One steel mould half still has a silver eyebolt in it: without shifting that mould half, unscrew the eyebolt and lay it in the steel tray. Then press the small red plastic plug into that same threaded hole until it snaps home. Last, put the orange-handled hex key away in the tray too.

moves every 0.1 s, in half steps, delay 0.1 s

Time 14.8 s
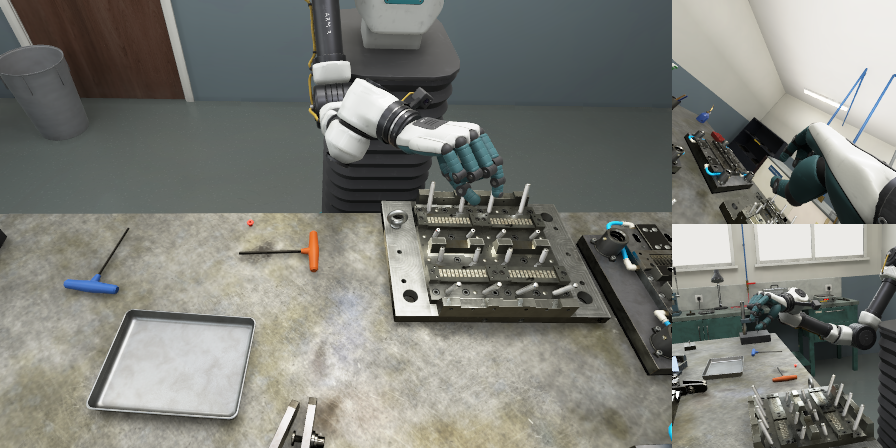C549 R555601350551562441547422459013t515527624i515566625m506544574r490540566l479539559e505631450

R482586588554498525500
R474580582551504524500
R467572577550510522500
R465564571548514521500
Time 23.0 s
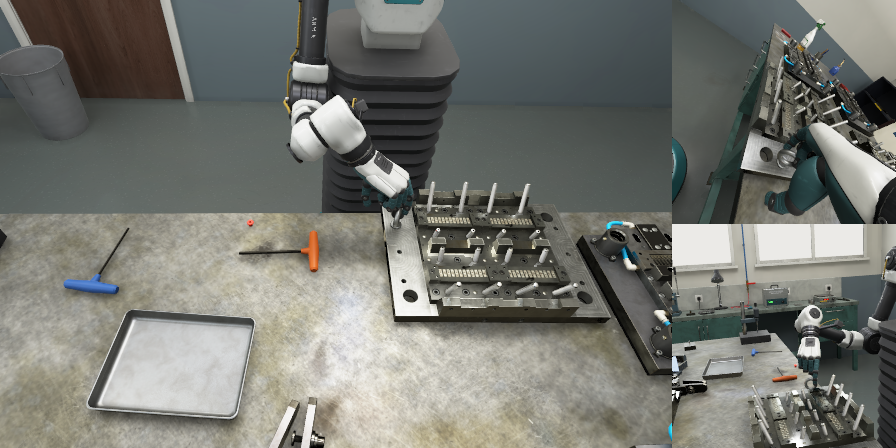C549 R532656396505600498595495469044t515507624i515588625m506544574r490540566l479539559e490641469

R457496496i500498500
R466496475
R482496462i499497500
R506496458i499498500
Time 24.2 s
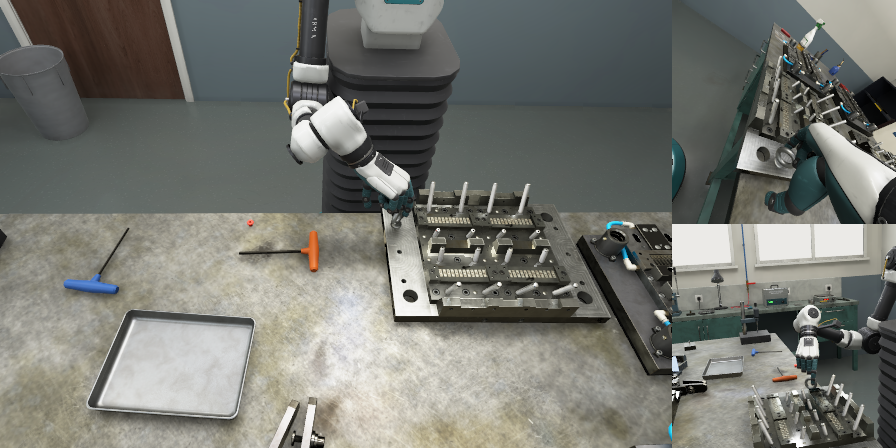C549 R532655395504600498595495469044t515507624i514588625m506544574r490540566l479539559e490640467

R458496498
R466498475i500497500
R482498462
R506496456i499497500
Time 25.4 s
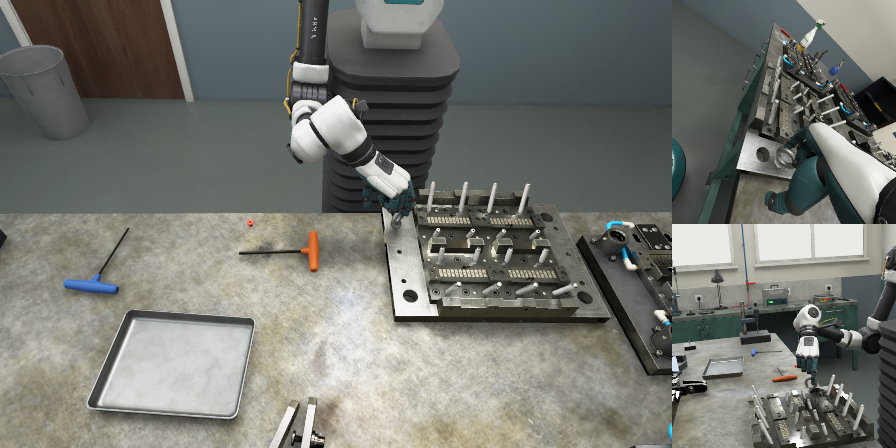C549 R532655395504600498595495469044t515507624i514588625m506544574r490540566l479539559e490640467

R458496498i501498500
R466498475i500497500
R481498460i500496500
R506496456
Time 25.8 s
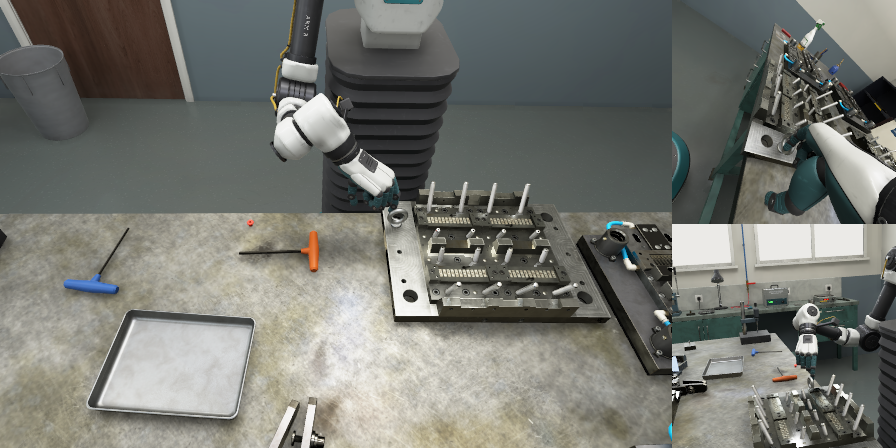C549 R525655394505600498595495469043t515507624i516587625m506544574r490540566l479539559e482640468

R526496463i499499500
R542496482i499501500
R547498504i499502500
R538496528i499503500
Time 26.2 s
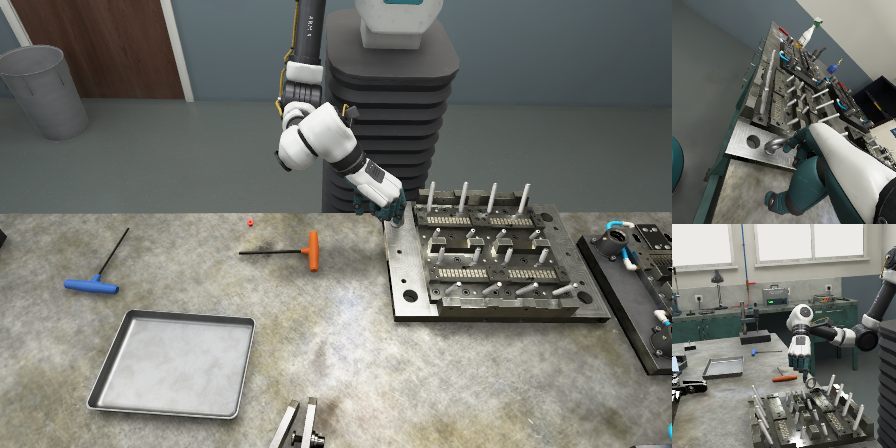C549 R529655388505600498595495469042t515507624i515584625m506544574r490540566l479539559e486638462

R522496543i500503500
R498496546
R478498540i501501500
R461498521
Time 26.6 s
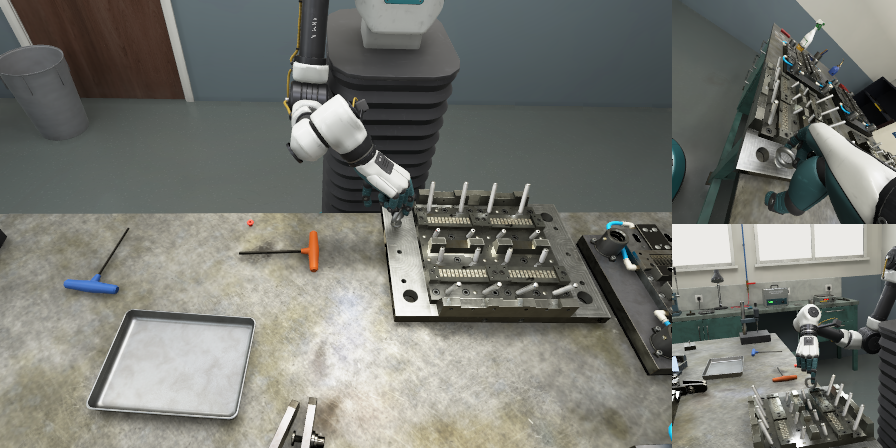C549 R532654395504600498595495469044t515507624i514588625m506544574r490540566l479539559e490640467

R456496499i501498500
R466496475
R481496460i500496500
R508496458
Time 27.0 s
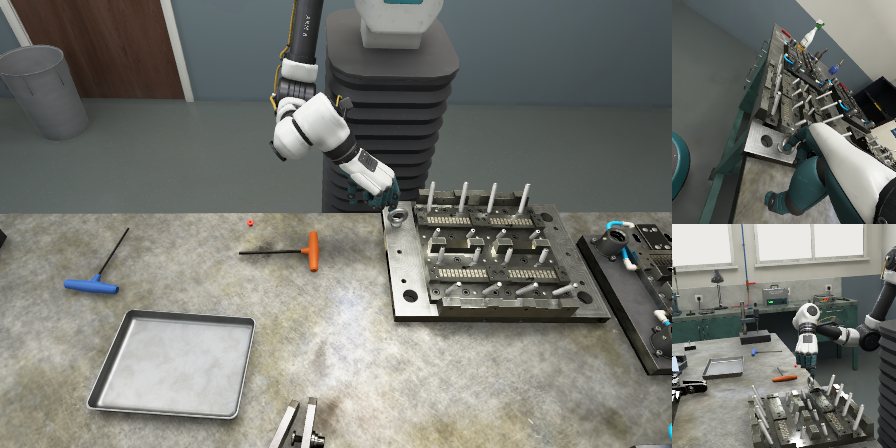C549 R525654394505600498595495470043t515507624i516587625m506544574r490540566l479539559e482640468

R528498464
R543498484
R545496503i499502500
R538496528
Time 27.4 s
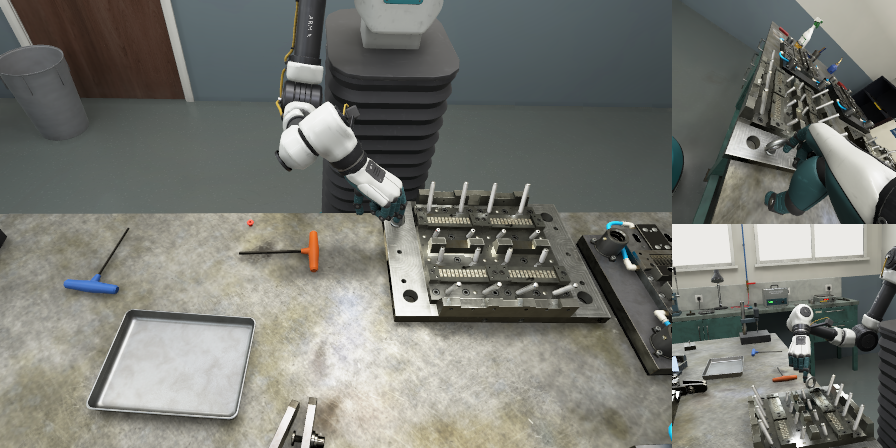C549 R529654388504600498595495469042t515507624i515584625m506544574r490540566l479539559e486638462

R521496541i499503500
R498496546i500502500
R478496540
R461496521i501499501
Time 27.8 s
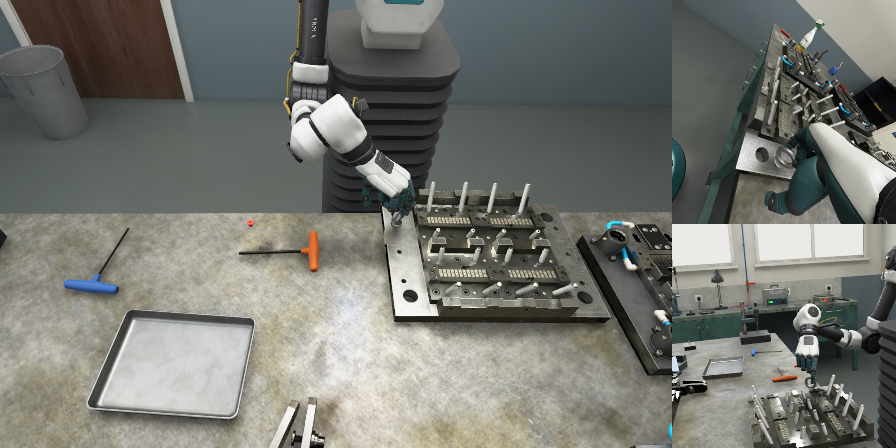C549 R532654395504600498595495469044t515507624i514588625m506544574r490540566l479539559e490640467

R459496500
R466498475i501497501
R481498460i500496500
R506496456i500498500
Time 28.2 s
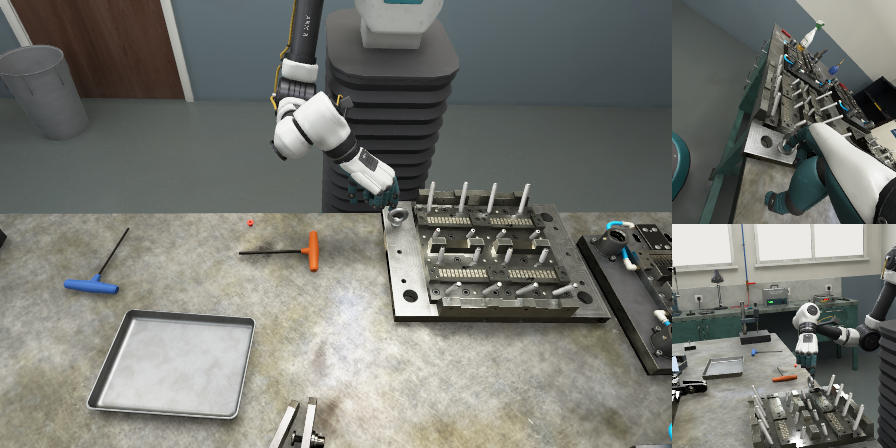C549 R525654394505600498595495470043t515507624i516587626m506544574r490540566l479539559e482640468

R526496463
R543496484i500501499
R547496504i500502499
R538498528i500503499
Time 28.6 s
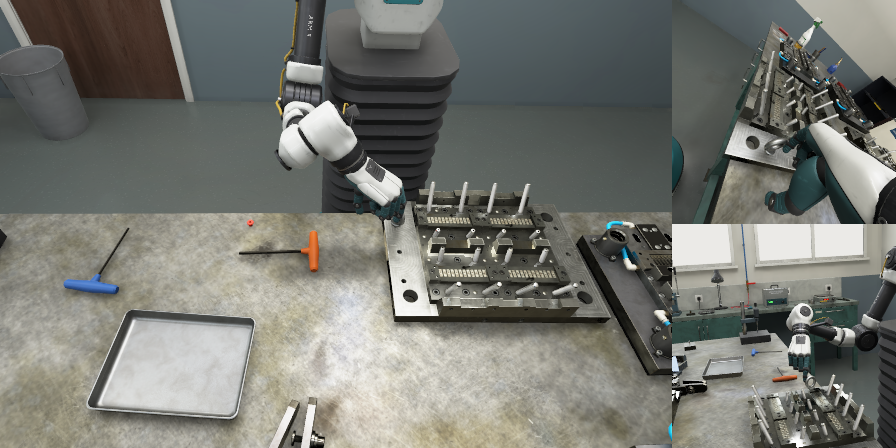C549 R529654388504600498595495469041t515507624i515584626m506544574r490540566l479539559e486638462

R521498541
R498496546i500502500
R478496542
R467496525
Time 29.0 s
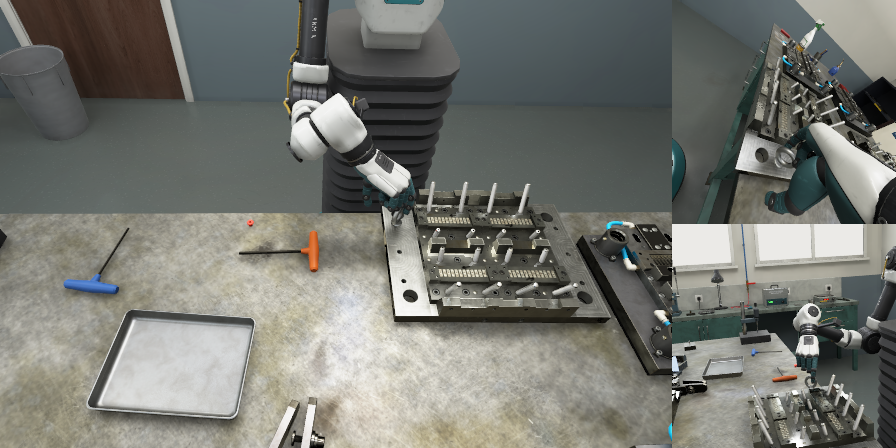C549 R532654395504600498595495469044t515507624i515588625m506544574r490540566l479539559e490640467

R467498509
R478498500i500497500
hold
hold
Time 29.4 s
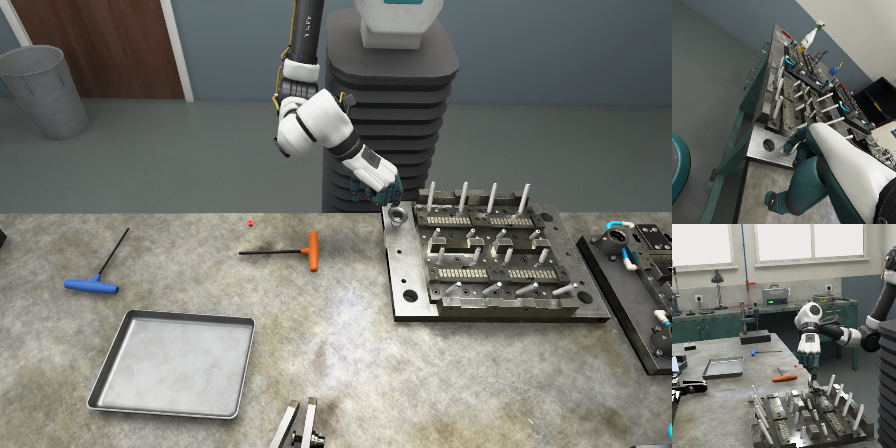C549 R527654397505600498595495469043t515507624i515588625m506544574r490540566l479539559e483640469

Ri500498501
hold
R496496495
R488496486
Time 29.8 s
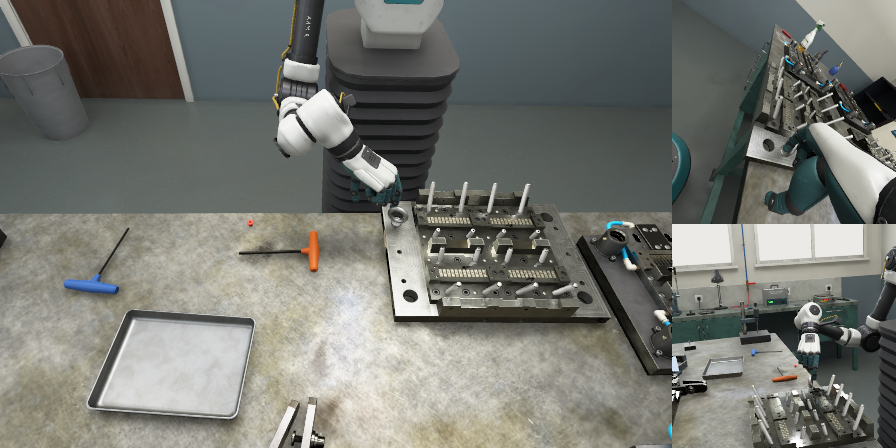C549 R527654397504600498595495469043t515507624i515586626m506544574r490540566l479539559e483640469

R487496473
R495496461
R512498460i499500499
R529498466i498501499
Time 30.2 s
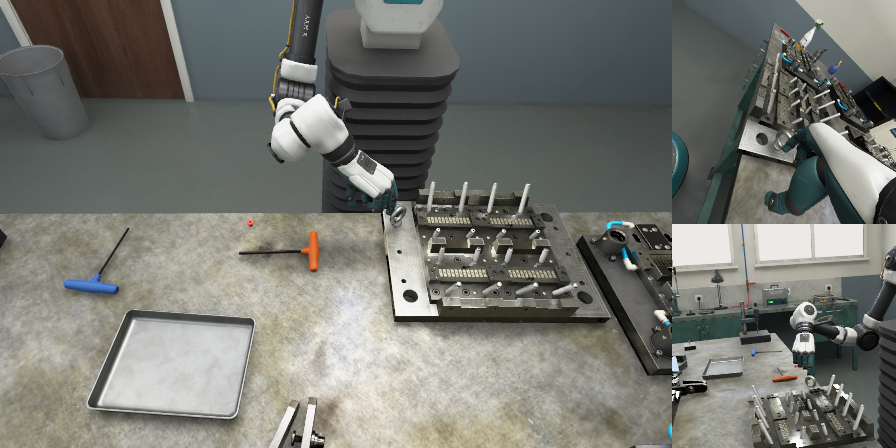C549 R525653392505600498595495469042t515507624i516584626m506544574r490540566l479539559e482639465

R541498485i498503499
R546496507i499504500
R538496530i500504500
R520496544i501503500
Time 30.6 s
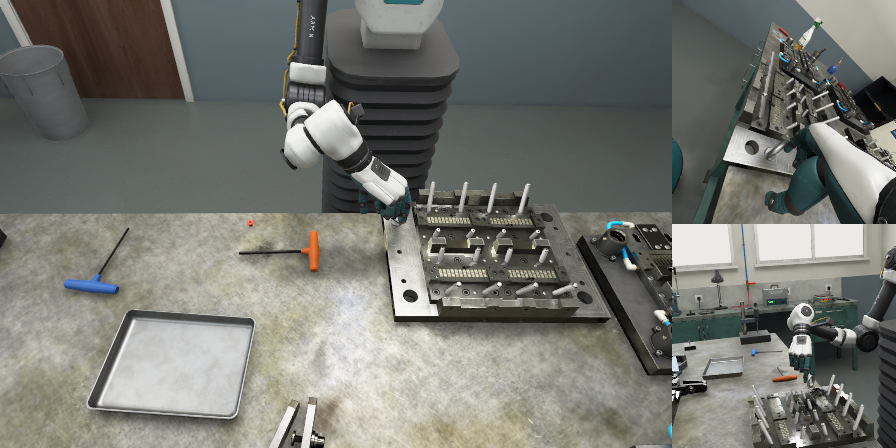C549 R532653389504600498595495469042t515507624i513586625m506544574r490540566l479539559e489638462

R497496545
R475496539i502500500
R461496521
R456496499i501497500
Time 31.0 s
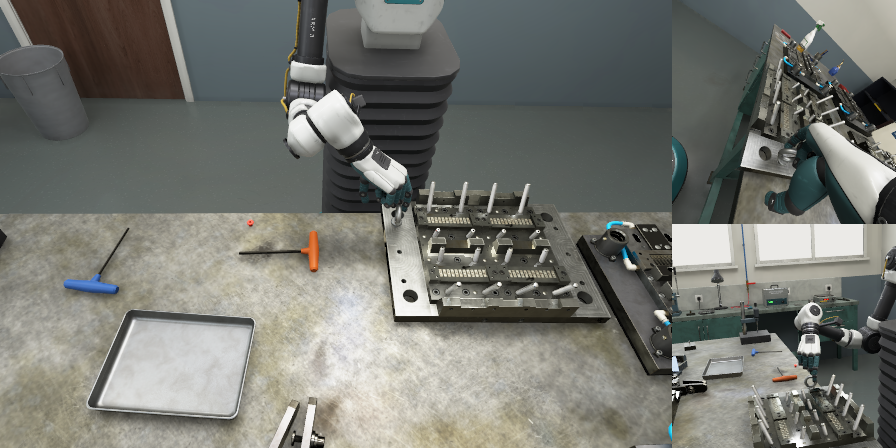C549 R531653397504600498595495469045t515507624i515590625m506544574r490540566l479539559e488641468

R467498477
R483498459i500496500
R506496456i500497501
R528496462
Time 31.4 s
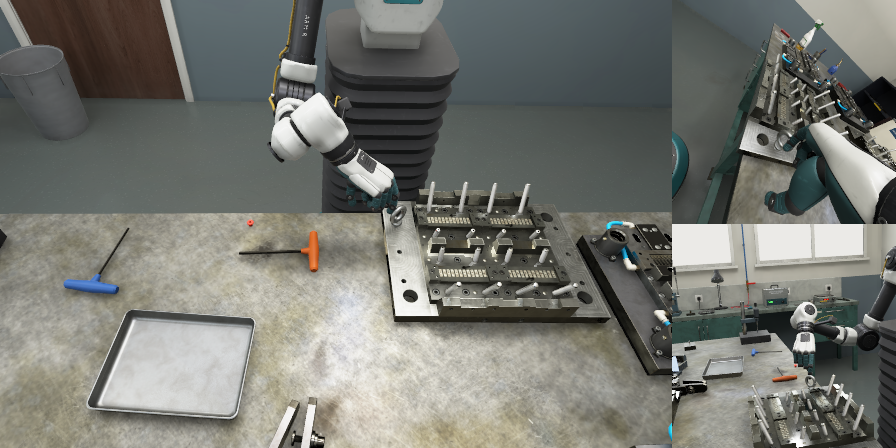C549 R525653392505600498595495470043t515507624i516586625m506544574r490540566l479539559e482639466

R541496483
R547496504i499502500
R539498525i499503500
R524498542
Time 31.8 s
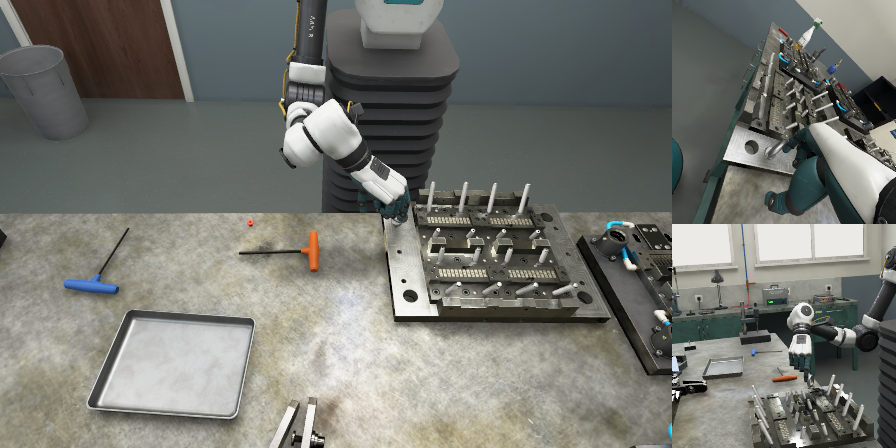C549 R531653389504600498595495469042t515507624i515584626m506544574r490540566l479539559e488638462

R500496546i500503499
R478496542
R464496522
R457496501
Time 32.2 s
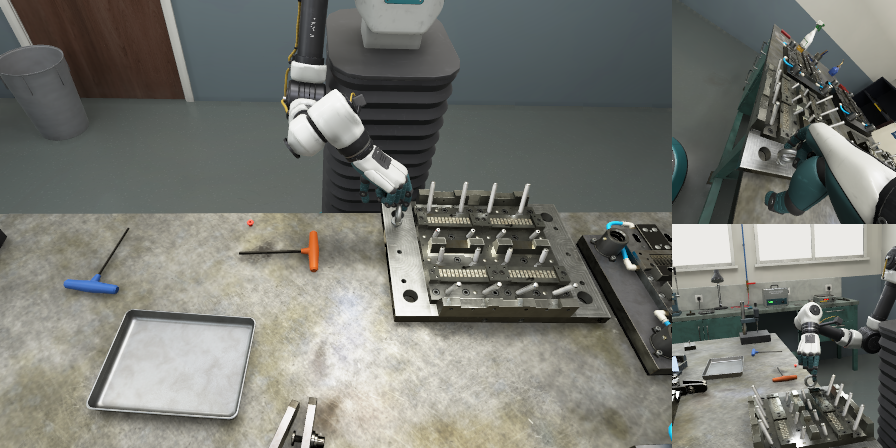C549 R531653397504600498595495469044t515507624i514589625m506544574r490540566l479539559e488640468

R463496479i500497500
R478496464i500496501
R502496458
R525498461
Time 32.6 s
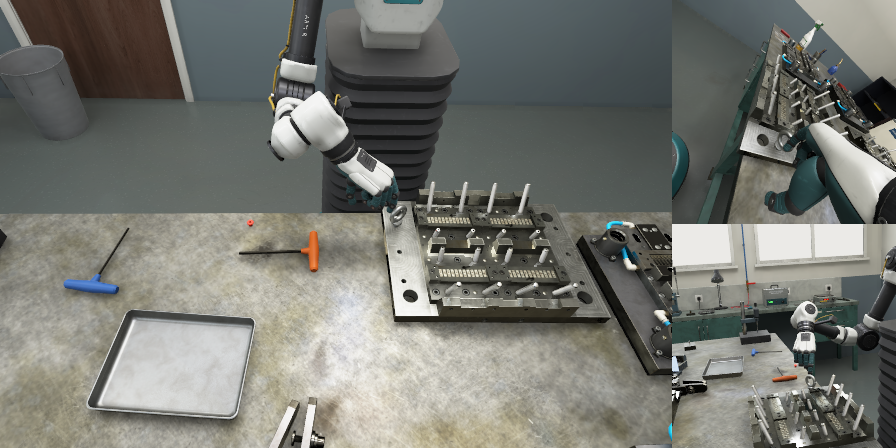C549 R524653393505600498595495470043t515507624i515586625m506544574r490540566l479539559e482639466

R541498479
R548496500
R540496522i500502500
R525496539
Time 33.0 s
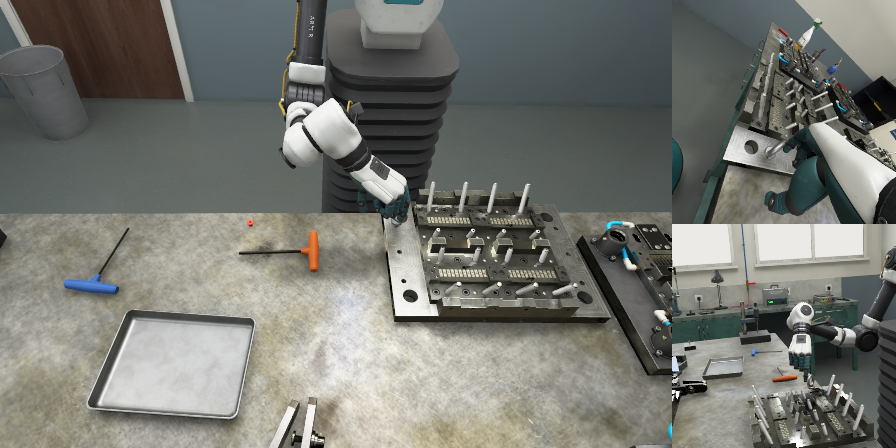C549 R531653389504600498595495469042t515507624i515585626m506544574r490540566l479539559e488638462

R504498546i500502499
R483496542
R465496525
R457496505i501499500
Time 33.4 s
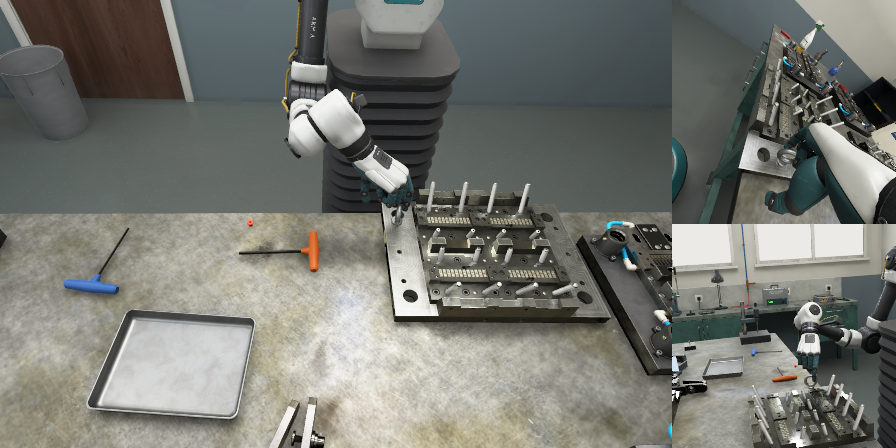C549 R531652396504600498595495469044t515507624i514589625m506544574r490540566l479539559e489640467

R463496483i501498500
R476498464i500497500
R498496458
R520498459i499499501
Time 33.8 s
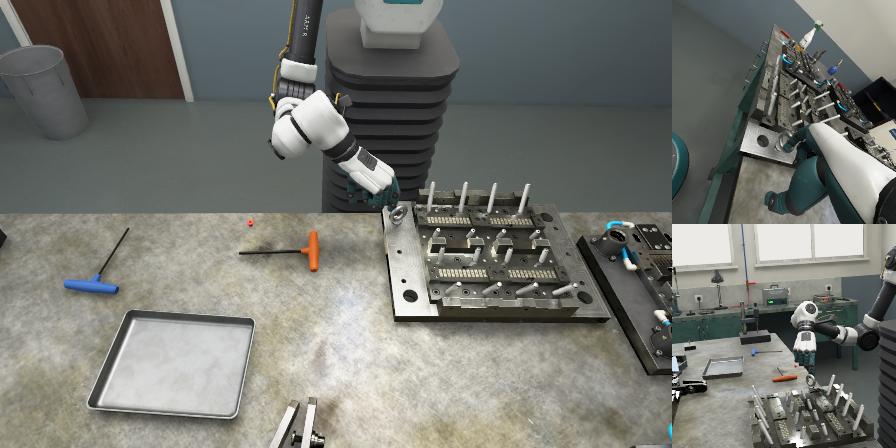C549 R525652393505600498595495470043t515507624i516586625m506544574r490540566l479539559e482639466

R538496476
R546496496
R543496519i500502500
R529496538
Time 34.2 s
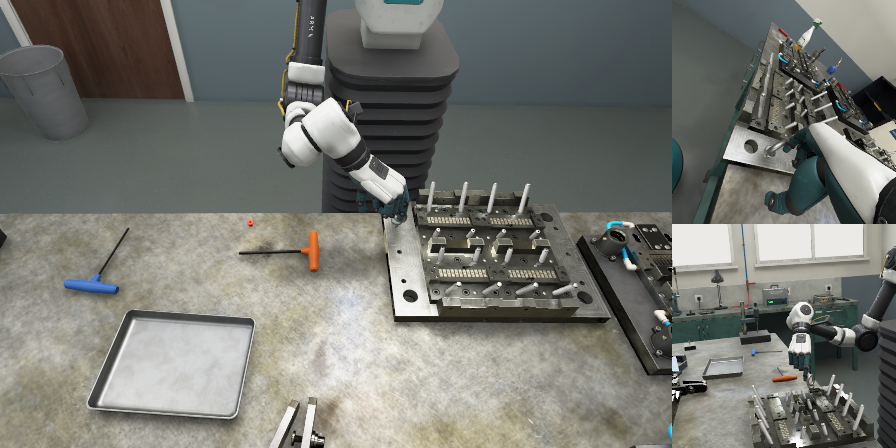C549 R531652389504600498595495469042t515507624i515585626m506544574r490540566l479539559e488638461

R508498546i500502500
R485498543
R468496528
R456496510
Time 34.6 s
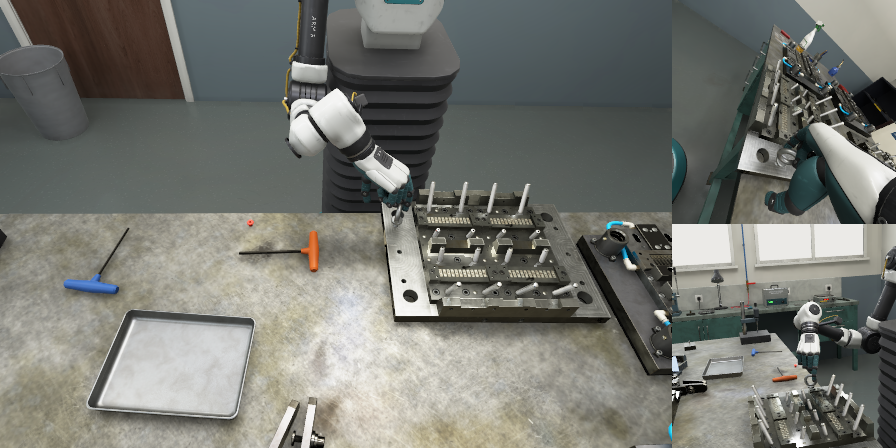C549 R531652396504600498595495469044t515507624i514589626m506544574r490540566l479539559e489640467

R460496486i501497500
R474496468
R496496458
R517498458
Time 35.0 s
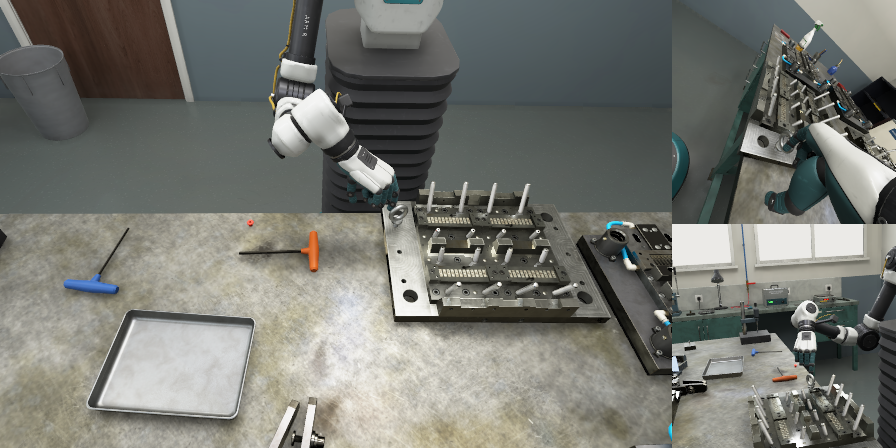C549 R525652393505600498595495469043t515507624i516586626m506544574r490540566l479539559e482639466

R536498472i499500499
R546496492i499501499
R543496515i499502499
R532496534i500503500
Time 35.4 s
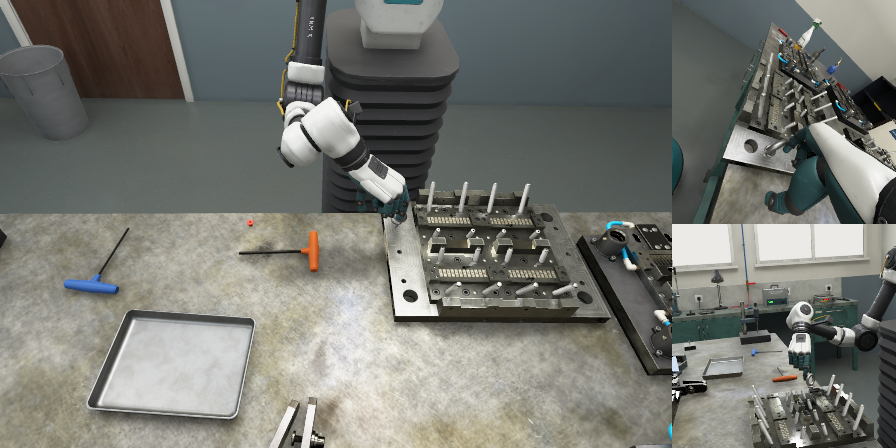C549 R531652388504600498595495469042t515507624i515584625m506544574r490540566l479539559e487638461

R510496546
R489496546i501502500
R470496532
R460498512
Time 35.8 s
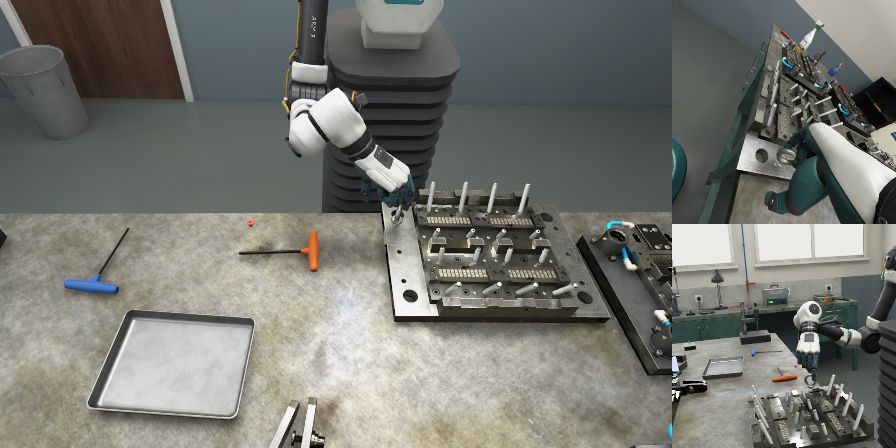C549 R532652396504600498595495469044t515507624i515589625m506544574r490540566l479539559e489640466

R461498490i500498501
R471496471i500497501
R489496459i500496501
R513496458
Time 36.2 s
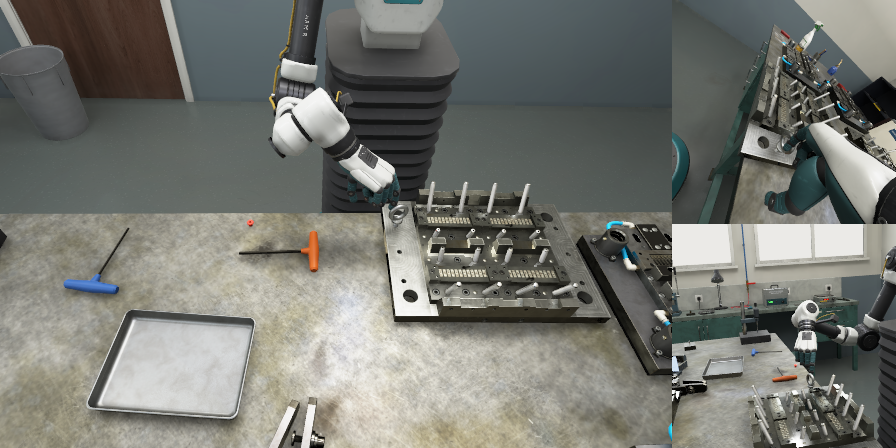C549 R525652394505600498595495469043t515507624i516587626m506544574r490540566l479539559e482639466

R530496468
R539496484i499501500
R536498498i499502500
R527498508i499503500
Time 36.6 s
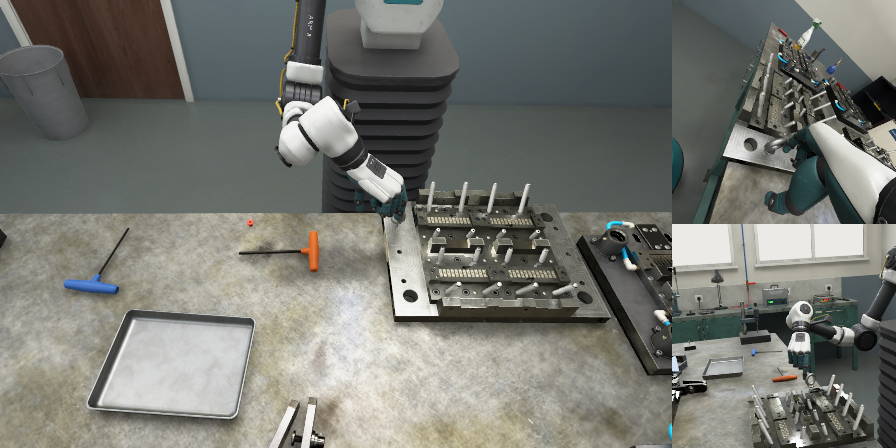C549 R529652388504600498595495469042t515507624i515584626m506544574r490540566l479539559e486637461

R523498508
R523500499497500499500
R526502496492498497500i501502499
R527504502486498493500i501501499
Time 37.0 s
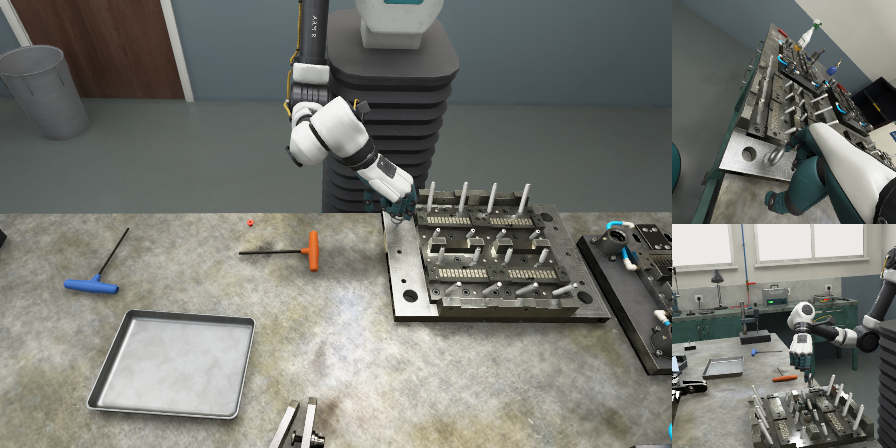C549 R534652388505600497595495469043t515507624i514587626m506544574r490540566l479539559e491638461

R524504512484498492500
R520504518486500493500i500499500
R513500516491500495500
hold
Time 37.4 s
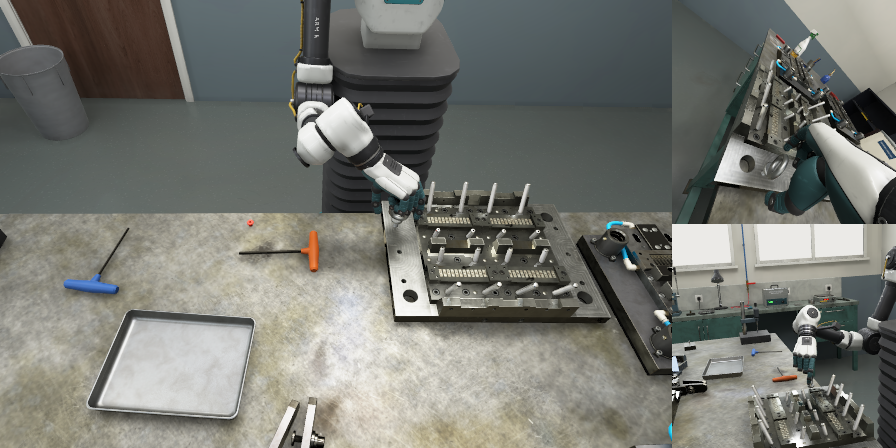C549 R538653389510599488595487471043t515507624i515587625m506544574r490540566l479539559e493640466

hold
hold
hold
hold
R501498502500506500500t500512500i500487500
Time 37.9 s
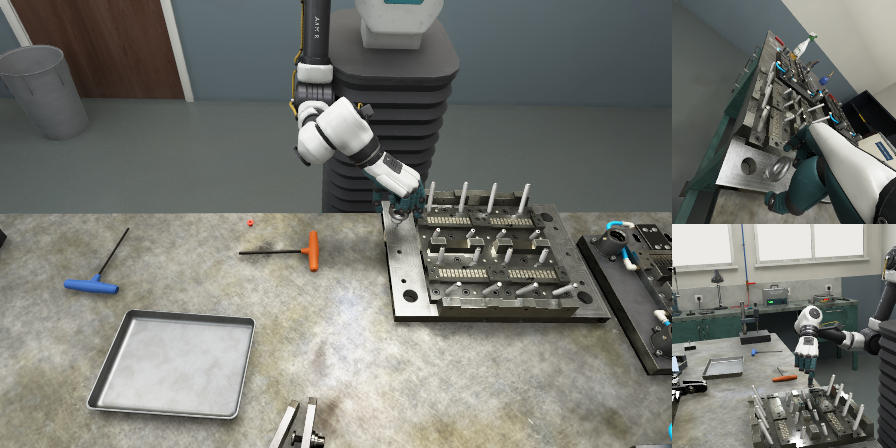C549 R538653390510599488595486471043t515507624i515586625m506544574r490540566l479539559e494641468

R501498502500512500500
R501498502498520501500t500511500i500488500
R503498501500524500500t500509500
R503498501500522500500t501500500i501495500m500500499r500500499
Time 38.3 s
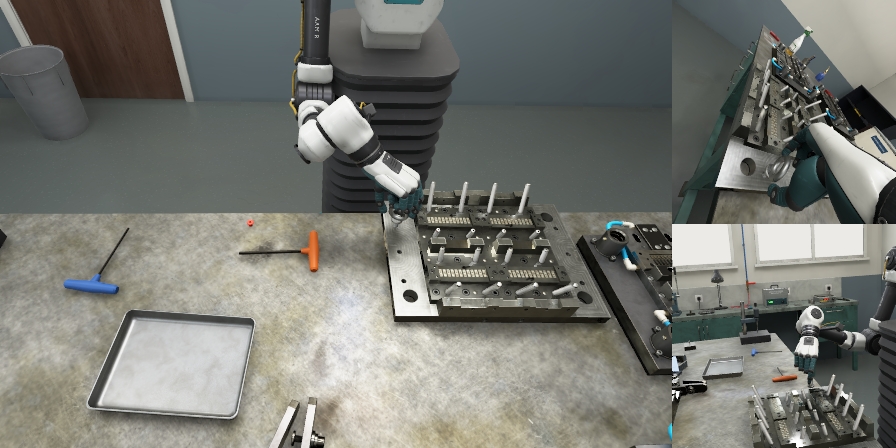C549 R538653390510599487593486465027t515518624i515576625m506544574r490540566l479539559e494641470

R503498501500518500500t501508499i501487498m500500497r500500497l500500498
Rt502516496i503479495
Rt501519495i502479494m500500497r500500497l501500497
Rt502522494i503476493m500500497r500500497
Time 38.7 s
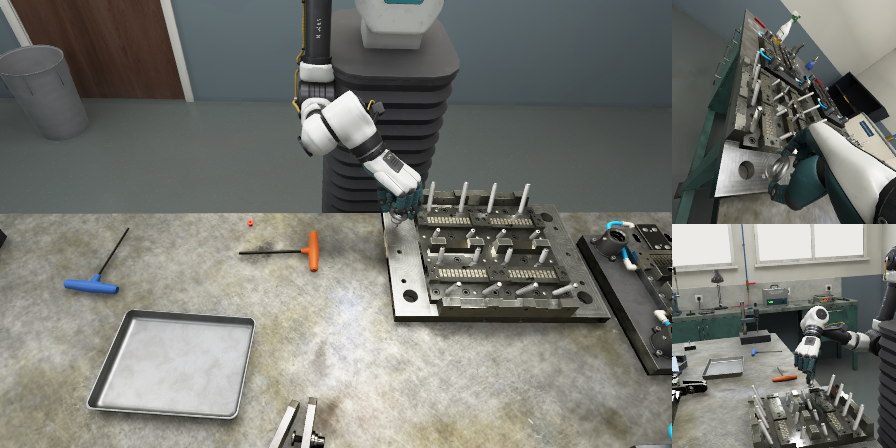C549 R539653390508599485588486454024t515520624i515573625m506544572r490540564l478539558e495642473

Rm500500497r500500497l501501498
Rt501512497i501488497m500500497r500500497l501500498
Rt500499501i499502502m500500497r500500497l500500498
Rt499490504i498511504m500500497l500500498
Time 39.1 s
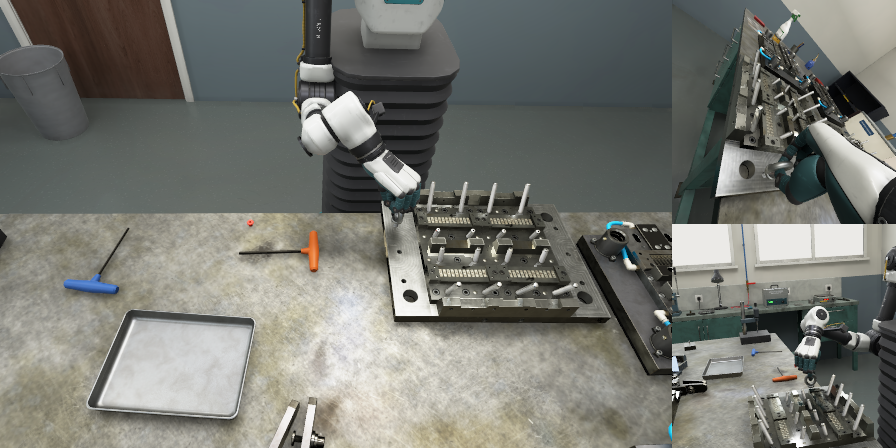C549 R538653390508599486588486454000t516540619i518553620m506544568r490540561l479540555e495643473

Rt499488504i498513504m500500499
Rt499482504i498518504m500500502r500500502l500500502
Rt499478502i499522502m500500505r500500504l500500503
Rt500479501i500521501m500500504r500499504l500499503
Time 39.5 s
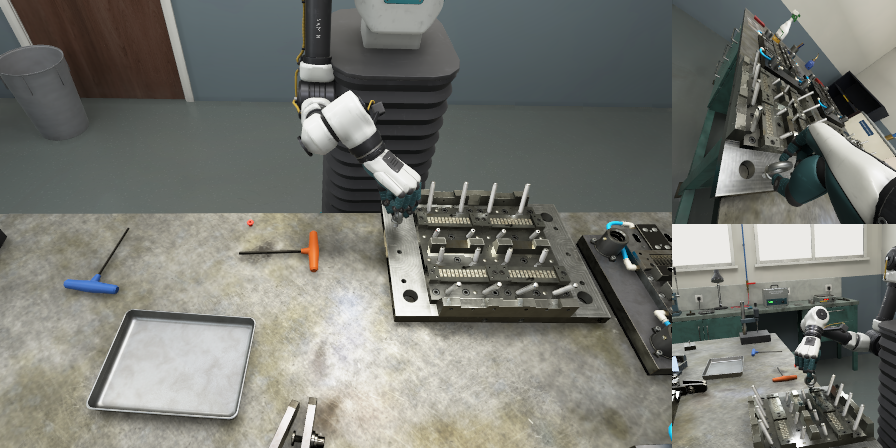C549 R538653390508599486588486454012t515528624i515566625m506543566r490540559l479540554e495642473

Rm500500506r500500502l500500502
Rr500500502l500500502
Rl500500502
Rr500500502
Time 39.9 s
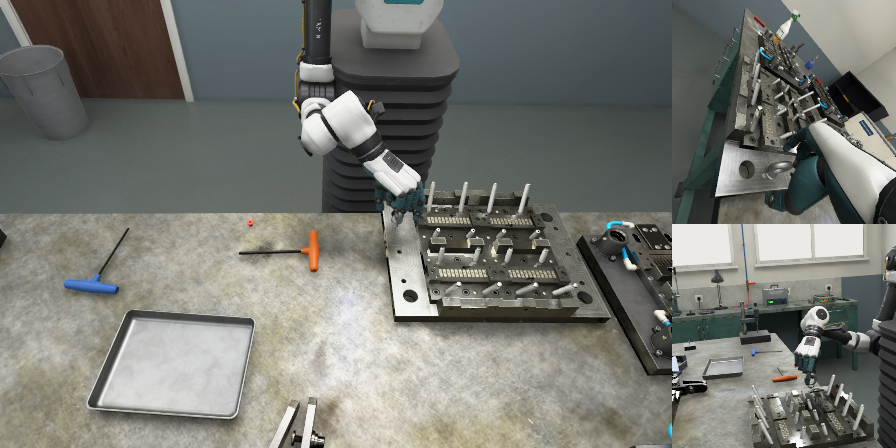C549 R538653390508599486588486454042t515508625i515586626m506543573r490539563l478540557e495642473

Rl500500501
Rr500501501l501500501
Rr500501501
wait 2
R497500493503496503500
R490500482506490504500
R477498471506486504500
